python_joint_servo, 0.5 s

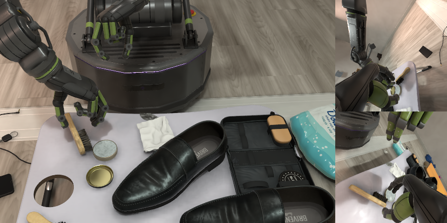R joints 62 21 -78 46 -80 63 83, 569 -137 337, 22 -9 -97, -28 95 -15, 47, tips 15 16 124, 24 78 126, 6 78 125, -10 41 66, -21 39 59. L joints 69 22 -110 111 3 -50 54, 421 -58 409, 46 -2 -89, -37 90 -21, 35, tips 15 -21 124, 24 -71 125, 6 -71 125, -10 -40 66, -21 -39 59. Torso joints 20. Camera 1152 13 883, -74 5 -67, 7 100 0
right.servo_j([1.079, 0.363, -1.357, 0.798, -1.399, 1.094, 1.445])
right.gripper.move(0.047)
right.move_thumb(0.015, 0.016, 0.124)
right.move_index(0.024, 0.078, 0.126)
right.move_middle(0.006, 0.078, 0.125)
right.move_ring(-0.010, 0.041, 0.066)
right.move_little(-0.021, 0.039, 0.059)
left.servo_j([1.211, 0.390, -1.926, 1.935, 0.047, -0.877, 0.939])
left.gripper.move(0.035)
left.move_thumb(0.015, -0.021, 0.124)
left.move_index(0.024, -0.071, 0.125)
left.move_middle(0.006, -0.071, 0.125)
left.move_ring(-0.010, -0.040, 0.066)
left.move_little(-0.021, -0.039, 0.059)
torso.move(0.020)

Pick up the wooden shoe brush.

right.servo_j([1.087, 0.313, -1.375, 0.702, -1.414, 1.131, 1.316])
right.move_middle(0.006, 0.077, 0.125)
left.servo_j([1.215, 0.359, -1.924, 1.947, 0.054, -0.930, 0.927])
left.gripper.move(0.036)
left.move_index(0.024, -0.072, 0.125)
left.move_middle(0.006, -0.073, 0.125)
left.move_little(-0.021, -0.039, 0.060)
